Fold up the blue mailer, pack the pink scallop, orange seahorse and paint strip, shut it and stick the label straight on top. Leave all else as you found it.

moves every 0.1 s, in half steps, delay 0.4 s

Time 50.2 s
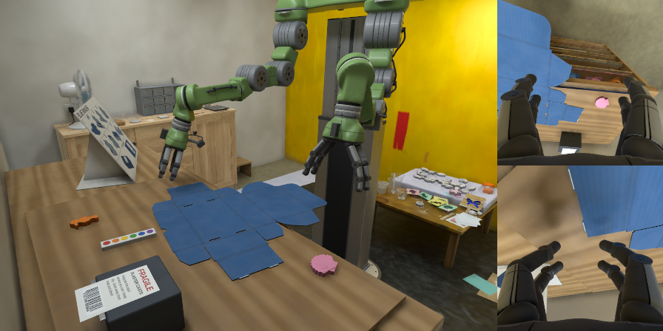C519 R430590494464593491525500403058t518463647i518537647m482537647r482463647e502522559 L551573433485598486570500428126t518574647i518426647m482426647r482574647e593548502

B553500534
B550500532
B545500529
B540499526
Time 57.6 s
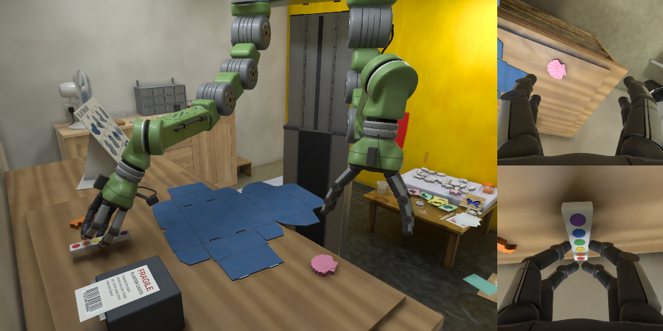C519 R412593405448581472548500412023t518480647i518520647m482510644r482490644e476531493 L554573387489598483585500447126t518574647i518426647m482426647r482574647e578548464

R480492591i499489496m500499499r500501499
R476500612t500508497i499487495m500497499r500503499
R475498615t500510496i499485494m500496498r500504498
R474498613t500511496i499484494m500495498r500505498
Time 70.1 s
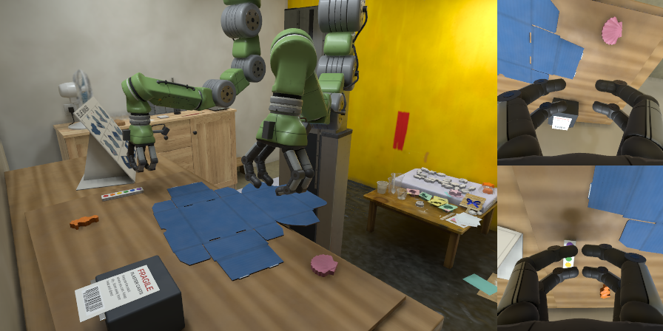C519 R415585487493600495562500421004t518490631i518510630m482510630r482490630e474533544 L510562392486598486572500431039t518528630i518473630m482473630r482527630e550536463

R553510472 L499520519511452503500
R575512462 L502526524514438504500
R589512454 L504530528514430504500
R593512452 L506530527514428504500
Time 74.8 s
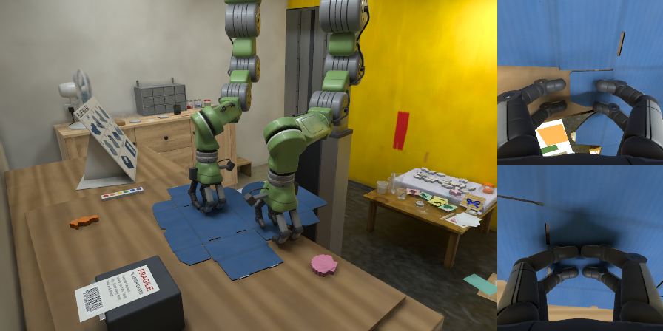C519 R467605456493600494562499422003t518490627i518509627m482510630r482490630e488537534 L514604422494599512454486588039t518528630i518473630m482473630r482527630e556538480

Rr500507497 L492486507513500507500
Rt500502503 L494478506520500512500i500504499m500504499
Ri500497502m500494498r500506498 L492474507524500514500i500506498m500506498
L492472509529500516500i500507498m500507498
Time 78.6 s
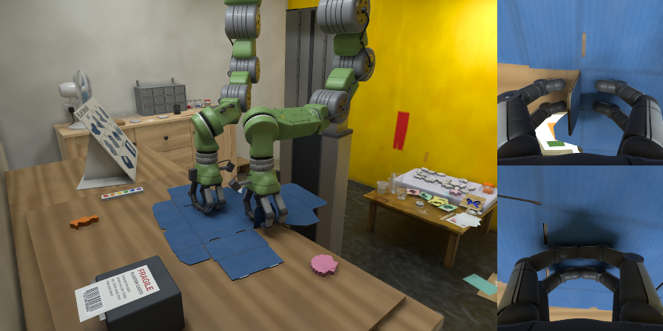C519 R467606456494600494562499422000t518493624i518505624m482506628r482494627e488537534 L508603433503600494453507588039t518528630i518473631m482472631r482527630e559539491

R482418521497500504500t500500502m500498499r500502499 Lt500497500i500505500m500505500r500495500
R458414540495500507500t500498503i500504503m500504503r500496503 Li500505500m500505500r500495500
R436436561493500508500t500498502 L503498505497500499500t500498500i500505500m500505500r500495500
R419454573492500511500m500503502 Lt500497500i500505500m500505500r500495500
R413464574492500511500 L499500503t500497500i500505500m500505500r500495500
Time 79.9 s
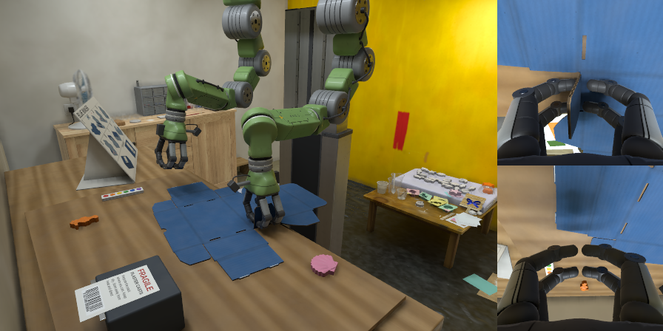C519 R435582484481597484562499422004t518490630i518510631m482510631r482490631e489537556 L507603432503600494453507588011t518515631i518489631m482488631r482511631e560539491

R416470570492500511500 Lt500495500i500499499m500499499r500500499
R419470569494500510500 Lt500500499i500502499m500501499r500498499
R438476553496502509500 Lt500495496i500512494m500512494r500489494
R459484537497502506500 Lt500490492i500521486m500521486r500480487
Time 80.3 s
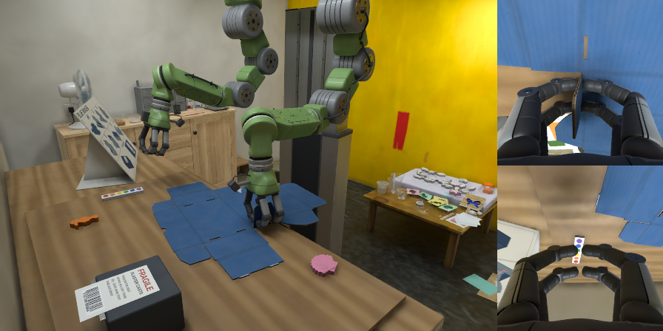C519 R417575499473594478562499421004t518490630i518510631m482510631r482490631e490537561 L507603432503600493453507588002t518510631i518492632m482492631r482508632e560539491

R480490518 Lt500485488i500525480m500525480r500475480
R495496507499500503500 Lt500485489m500524482
Li500524482
hold
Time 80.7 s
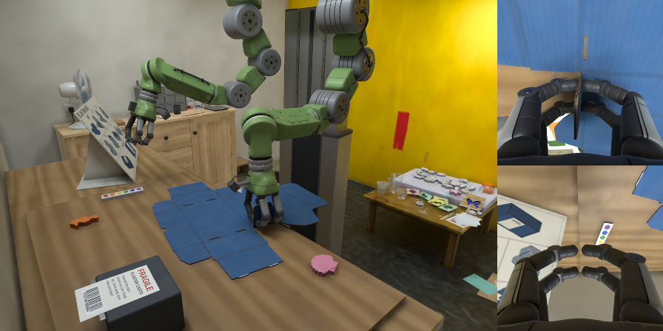C519 R402570511468591474562500421004t518490630i518510631m482510631r482490631e487537562 L507603433503600493453507588000t518508630i518494630m482493630r482508631e560539491

Li500524481
R501500502 Lr500474480
R501500502 L504498503
R503500501
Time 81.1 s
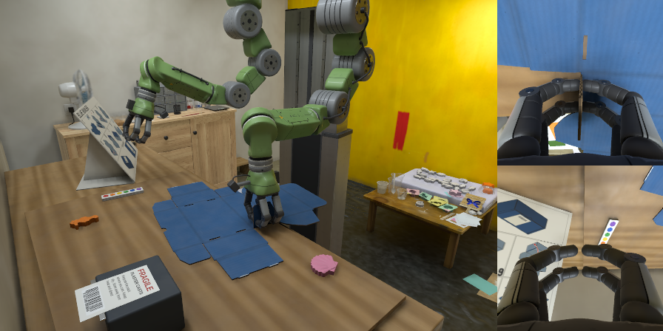C519 R400569513467590474562500421004t518490630i518510631m482510631r482490631e487537562 L507603432504600493453507588000t518508630i518494630m482494630r482508631e560539491

R503500501 L504498503
hold
hold
L501482502
L501460502
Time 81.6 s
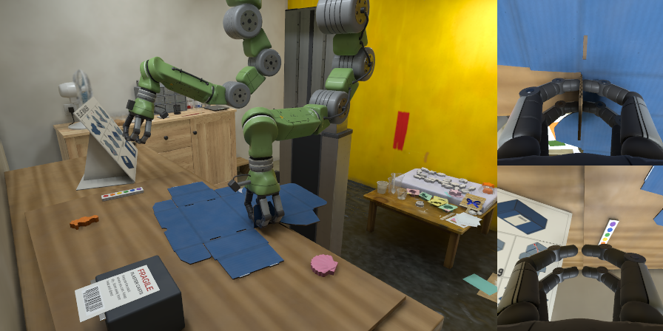C519 R400569513467591474562500421004t518490630i518510631m482510631r482490631e487537562 L507603433504600493453507588000t518508630i518494630m482494630r482508631e560539491

Re500498500 L500428500500504500500e496486497
L494412497500510500500
L475430484500532500500
L457466476502554499500
L445490471502566499500
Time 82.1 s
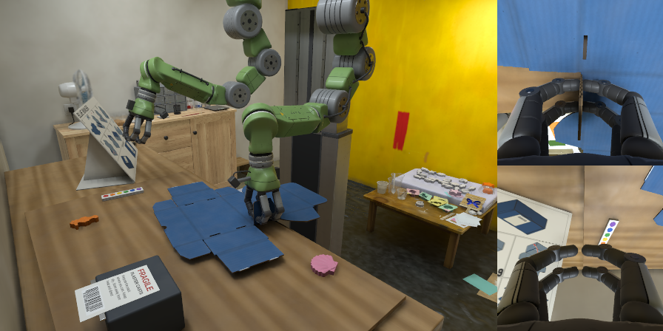C519 R400569513467591474562500421004t518490630i518510631m482510631r482490631e487537562 L507600433503600493453507588000t518508630i518494630m482494630r482508631e560537492

L441496476500570500500
L440498483501570502500
L439500493501570502500
L437498503499568503500
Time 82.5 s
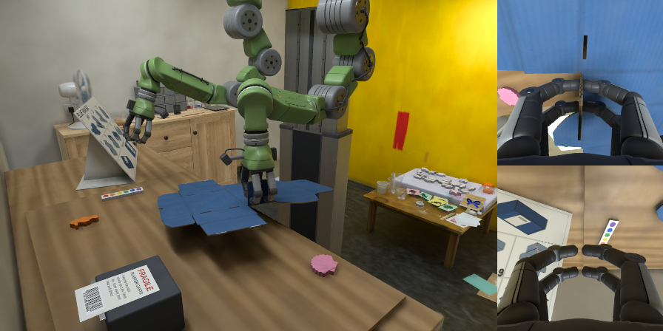C519 R401569513467591474562500421004t518490630i518510631m482510631r482490631e487537562 L503587430502600493473507596000t518508630i518494630m482494630r482508631e556535488

L436498509498570501500
L435498516500570500500
L437498522500570500500
L441498529501568502500
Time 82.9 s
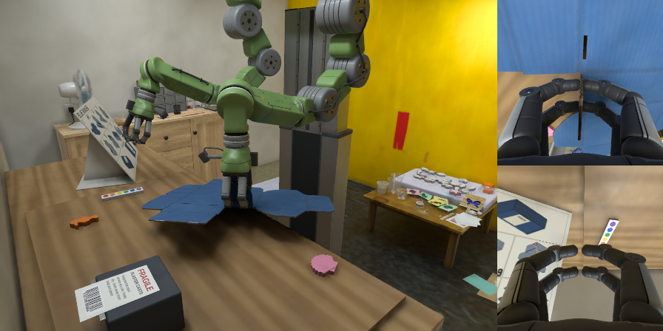C519 R400569512467591474562500421004t518490630i518510631m482510631r482490631e487537562 L490587426499600494522506597000t518508630i518494630m482494630r482508631e548535481

L441498533499568503500
L445498540501570502500
L449498545500570500500
L451498548501570502500
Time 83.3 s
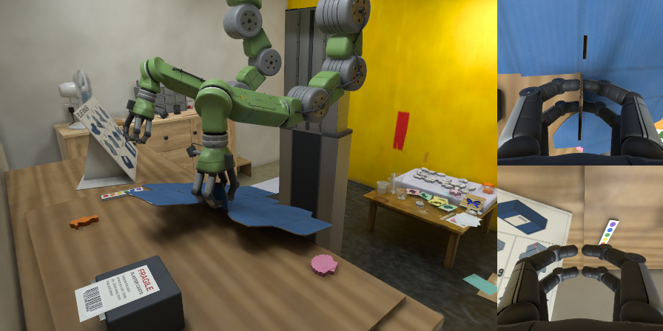C519 R400569513467591474562500421004t518490630i518510631m482510631r482490631e487537562 L476587429496600495565506576000t518508630i518494630m482494630r482508631e540534478

L455498551501570502500
L459498553501568502500
L462498556501568502500
L469500554500568500500
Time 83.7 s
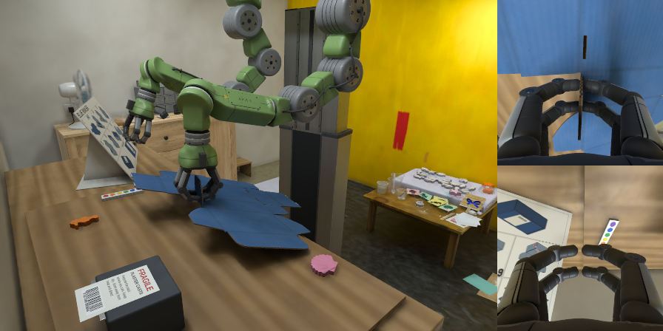C519 R400569513467591474562500421004t518490630i518510631m482510631r482490631e487537562 L464587437494600498593506536000t518508630i518494631m482494630r482508631e534534478

L471498551500570500500
L472498548501570502500
L468498545501568502500
L455498534502564499500
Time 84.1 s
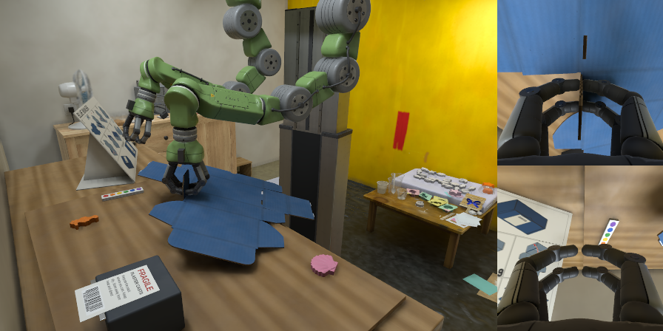C519 R400569513467591474562500421004t518490630i518510631m482510631r482490631e487537562 L455587448493600501599507488000t518508630i518494630m482494630r482508631e529533480

L440502520500558500500
L430520503501538502500
L436544488
L461562488
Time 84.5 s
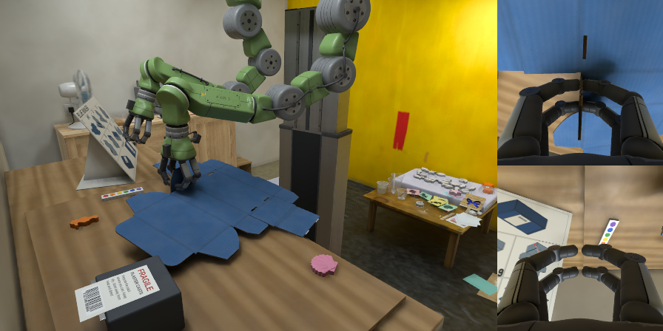C519 R400569513467591474562500421004t518490630i518510631m482510631r482490631e487537562 L449587458494600504581507442000t518508630i518494630m482494630r482508631e525533482

L487568493
L504558500
L506534499
L506516499
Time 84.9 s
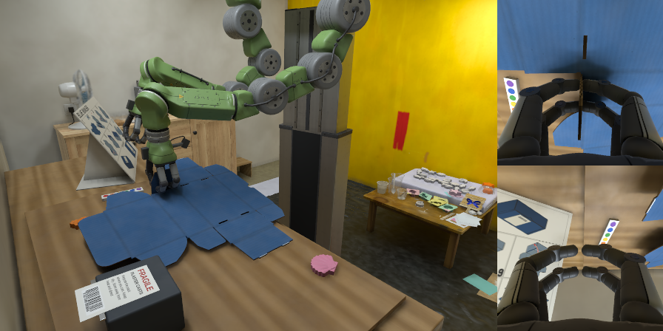C519 R400569513467591474562500421004t518490630i518510631m482510631r482490631e487537562 L435591460497600506562507422000t518508630i518494630m482494630r482508631e511527480

hold
L502500499500500500500
hold
hold
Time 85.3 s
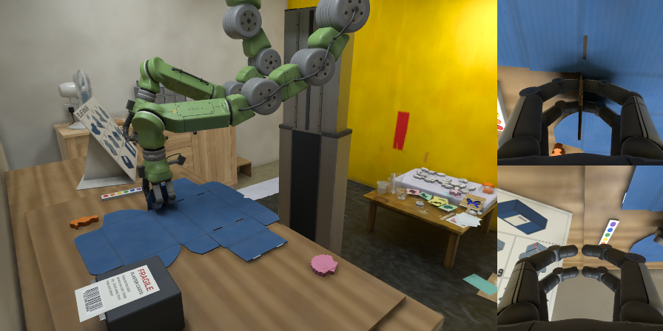C519 R400569513467591474562500421004t518490630i518510631m482510631r482490631e487537562 L433603459496600506562507422000t518508630i518494631m482494630r482508631e509528479

Lt500488492i500519487m500519487r500479485
Lt500496497i500507496m500507496r500492496
L503498501t500501500i500500501m500500501r500500501
Lt500502500i500499500m500499500r500501500
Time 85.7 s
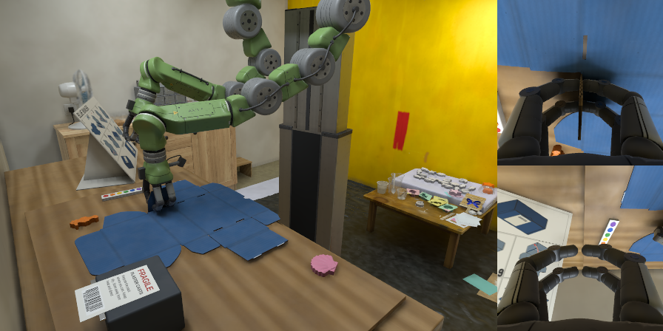C519 R400569513467591474562500421004t518490630i518510631m482510631r482490631e487537562 L433603459496600506562507422000t518508630i518494631m482494630r482508631e509528479

Lt500502500i500498500m500498500r500502500
Lt500502499i500498499m500498499r500502499
Lt500505500i500493500m500493500r500506500
Lt500510500i500488499m500488499r500511499
Lt500515501i500484500m500484500r500515500
Lt500513502i500486500m500486500r500513500
Lt500508501
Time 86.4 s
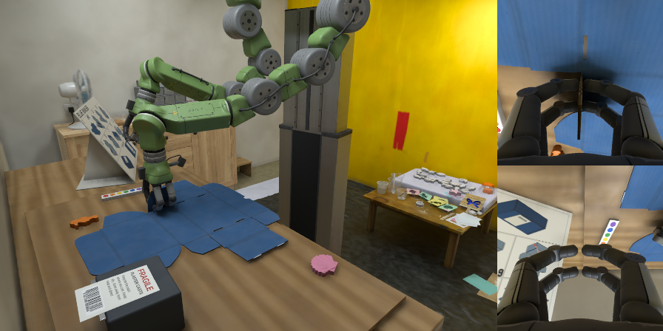C519 R400569513467591474562500421004t518490630i518510631m482510631r482490631e487537562 L433603459496600506562507422003t518511630i518491631m482491631r482510631e509528479

hold
hold
Lt500500499
hold
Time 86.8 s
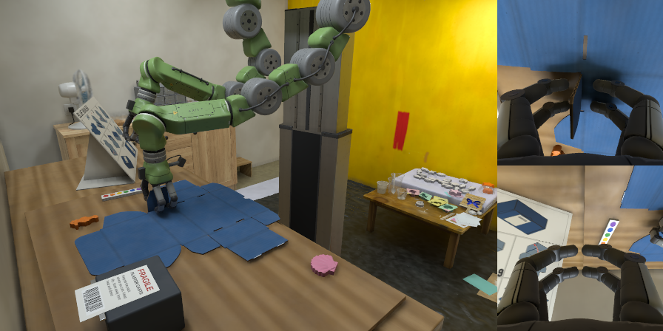C519 R400569513467591474562500421004t518490630i518510631m482510631r482490631e487537562 L433603459496600506562507422035t518526632i518476631m482475631r482525631e509528479

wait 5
L503496501
L504486500
L504474500
L504460500
L503450501
L503442501
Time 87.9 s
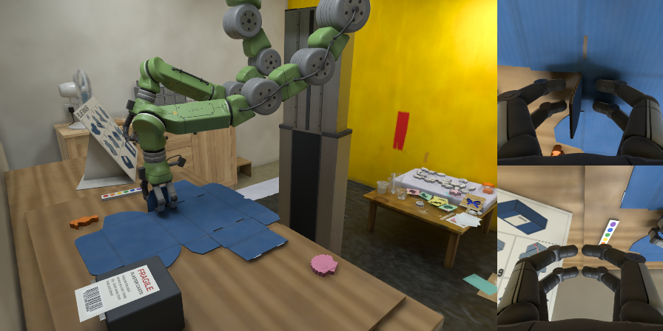C519 R400569513467591474562500421004t518490630i518510631m482510631r482490631e487537562 L433603459496600506562507422039t518528631i518473631m482473631r482527631e509528479

L503444501
L503452501
L503466501
L503482501
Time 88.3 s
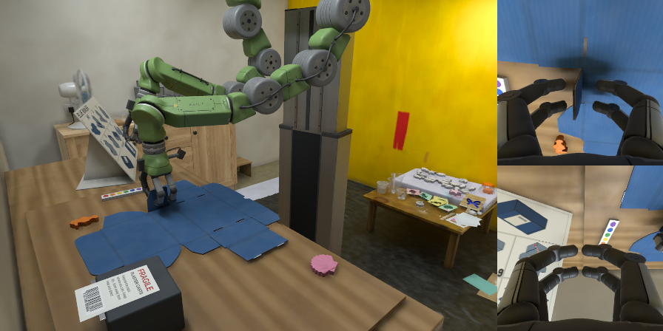C519 R400569513467591474562500421004t518490630i518510631m482510631r482490631e487537562 L433596459496600506562507422039t518528631i518473631m482473631r482527631e510527479

hold
hold
hold
hold
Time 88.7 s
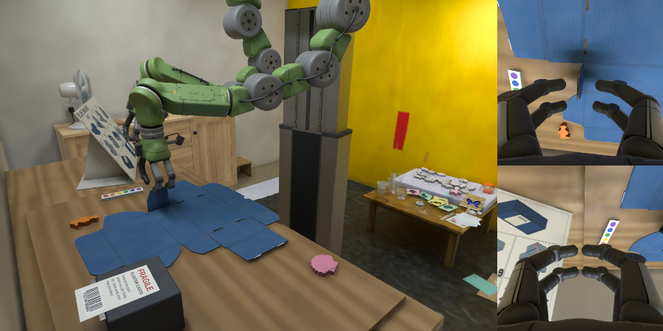C519 R400569513467591474562500421004t518490630i518510631m482510631r482490631e487537562 L434587459496600506562507422039t518528631i518473631m482473631r482527631e510525480

hold
L504498500
hold
L504498500
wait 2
B498503497
B490513488
B480526476
B472538466
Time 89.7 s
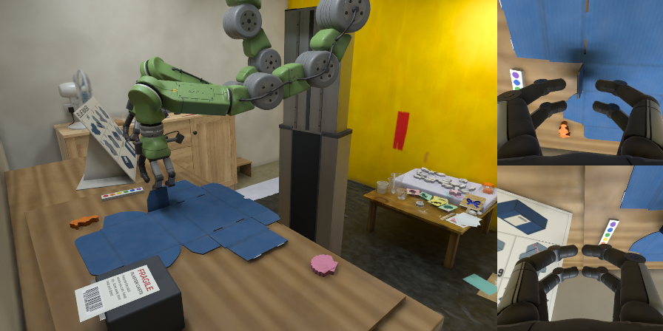C519 R400569513467591474562500421004t518490630i518510631m482510631r482490631e487537562 L434586459496600506562507422039t518528631i518473631m482473631r482527631e510524480

B470542462
B471540465
B478530473
B488516485
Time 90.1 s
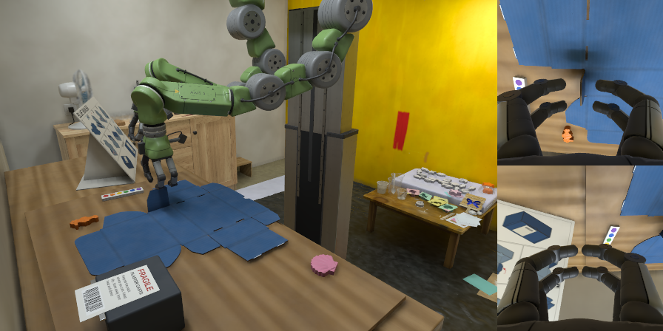C519 R405571518466591475558499419004t518490630i518510631m482510631r482490631e494537564 L436587463497600506559507419039t518528631i518473631m482473631r482527631e514525480

hold
hold
hold
hold
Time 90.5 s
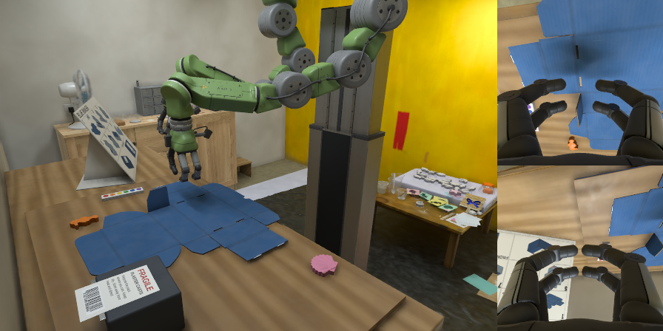C519 R426568528462590479551501414004t518490630i518510631m482510631r482490631e515537565 L452584470496600507551508414039t518528631i518473631m482473631r482527631e527525480

hold
hold
hold
hold
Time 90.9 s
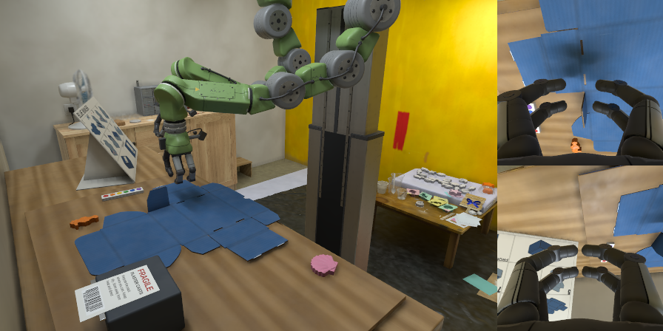C519 R421571528464591479550500414004t518490630i518510631m482510631r482490631e515537565 L447587471498600506551507414039t518528631i518473631m482473631r482527631e527524480

hold
hold
R501502502 L501502502
R507510501e500514500 L505510502e500514500
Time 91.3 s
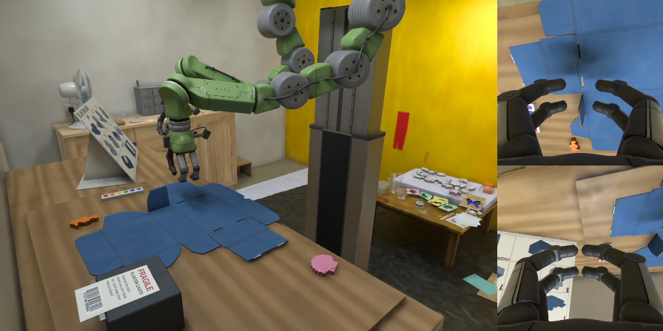C519 R424569528463590479550500414004t518490630i518510631m482510631r482490631e516537565 L450585470496600507551507414039t518528631i518473631m482473631r482527631e528525480

R509524500e499530498 L507526501e500530500
R506538499e497542499 L506538499e499540498
R500536500e496540497 L502536499e497538499
R500526500e497528499 L500524500e497526499
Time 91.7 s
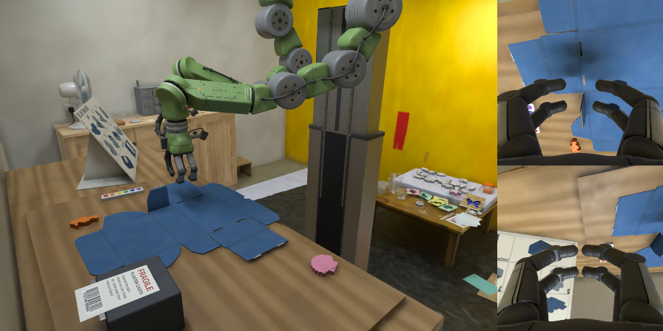C519 R423570528464591479550500414004t518490630i518510631m482510631r482490631e516537565 L448586471497600506551507414039t518528631i518473631m482473631r482527631e527524480

hold
hold
hold
hold
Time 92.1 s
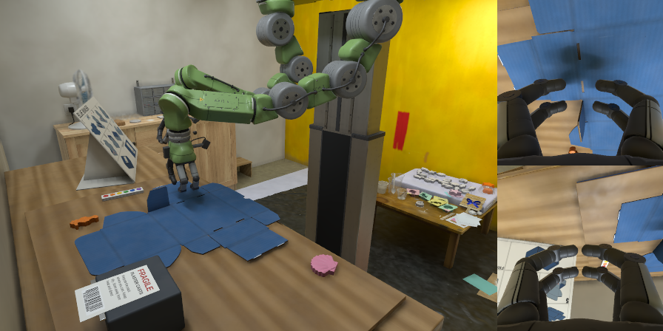C519 R423577528463591479550500414004t518490630i518510631m482510631r482490631e516544565 L449594471497600507551507414039t518528631i518473631m482473631r482527631e527532480

L503500498
R503500494 L507500492
R513504481503498496500 L518500479
R526508460505498493500 L535498457501496502500
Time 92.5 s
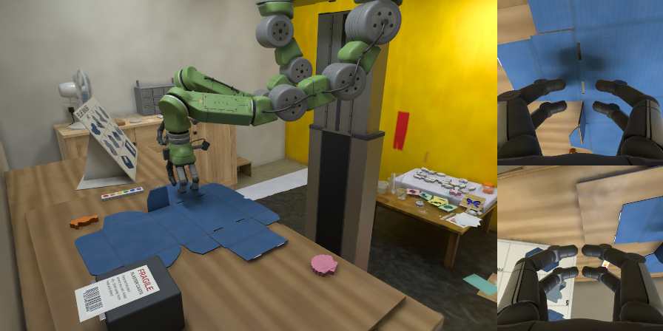C519 R423578528463591479550500414004t518490630i518510631m482510631r482490631e516546565 L449594471497600506551507414039t518528631i518473631m482473631r482527631e527533480

R543512437508496489500 L556498432504494503500
R552516418509494488500 L567500412504494503500
R556520411511494487500 L563502400503494501500
R556520411510494485500 L553504394501494502500
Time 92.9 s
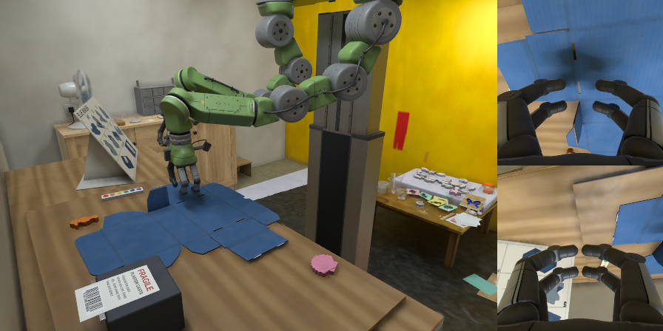C519 R425579526465591479551500414004t518490630i518510631m482510631r482490631e516546565 L451594468497600506551507414039t518528631i518473631m482473631r482527631e528534480

R556520411509494483500 L542504391501494502500
R555520410509494483500 L536504388503494501500
R555522410509494483500 L533504387503492501500
R556522411510494485500 L531504388501492502500
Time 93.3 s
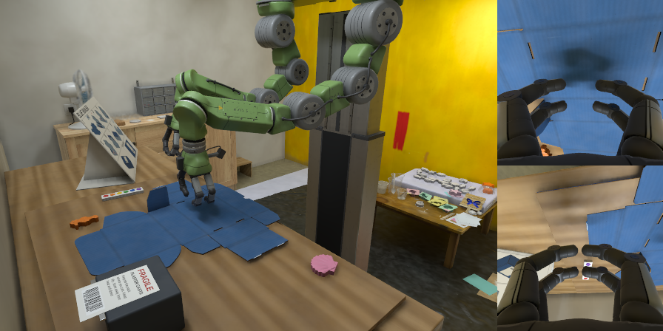C519 R435583510474595485554502416004t518490630i518510631m482510631r482490631e513544561 L463594450495599509555510417039t518528631i518473631m482473631r482527631e537538473

R557520410510494485500 L531504388501494502500
R557520410509494483500 L529502401501494502500
R555520414507494484500 L522502425499496503500
R547516428507494487500 L515502457
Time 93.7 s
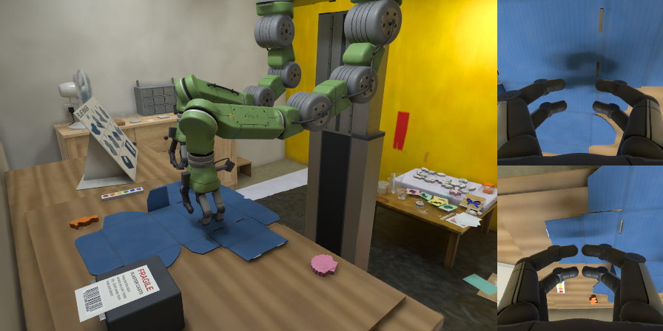C519 R446587491485599491557501418004t518490630i518510631m482510631r482490631e509541553 L469596427493599511559513420039t518528631i518473631m482473631r482527631e539536463

R535512448504496491500 L506498483498498501500
R522506469502498495500
hold
hold
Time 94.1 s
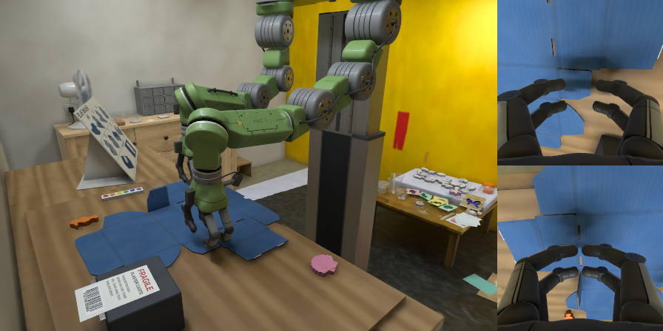C519 R457592473496600498561501421004t518490630i518510631m482510631r482490631e504536539 L474597408491599511561514422039t518528631i518473631m482473631r482527631e539532452

hold
R501498502500500500500
hold
hold
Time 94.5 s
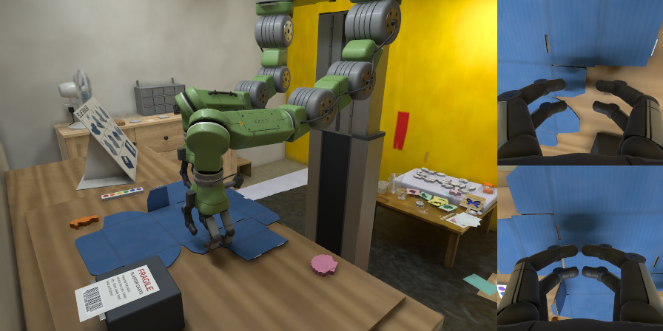C519 R461593467500600500562500421004t518490630i518510631m482510631r482490631e502534533 L474597406491599511562514422039t518528631i518473631m482473631r482527631e539532450

hold
L502498503
L503498505
hold
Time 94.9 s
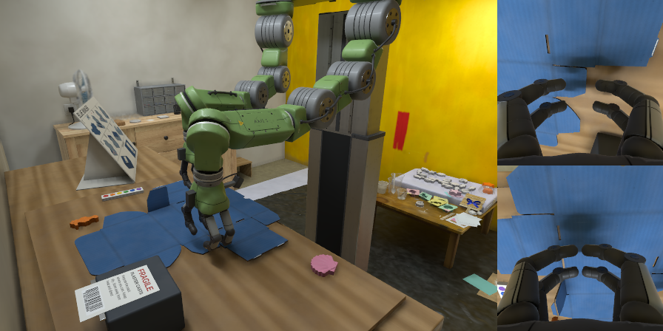C519 R461593467500600500562500421004t518490630i518510631m482510631r482490631e502534533 L474597406491599511562514422039t518528631i518473631m482473631r482527631e539532450

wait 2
R501516502 L497512504
R500536504 L497528506500502500500
R500550504499500498500 L496538509
R499552503 L497536506
